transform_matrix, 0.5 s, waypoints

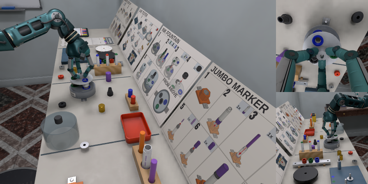R 488 101 934, 0 0 -100, -92 40 0, 19, tips 0 -18 151, 15 9 151, -15 9 150. Camera 447 -706 1361, 31 78 -55, 94 -34 4
matrix: -0.396 -0.918 0.000 0.488 -0.918 0.396 -0.002 0.101 0.002 0.000 -1.000 0.934; gripper: 0.019; thumb: 0.000 -0.018 0.151; index: 0.015 0.009 0.151; middle: -0.015 0.009 0.150

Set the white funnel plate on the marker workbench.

matrix: -0.397 -0.918 -0.001 0.487 -0.918 0.397 -0.002 0.096 0.002 0.000 -1.000 1.000; gripper: 0.004; thumb: 0.000 0.005 0.137; index: -0.013 -0.007 0.130; middle: 0.013 -0.007 0.130
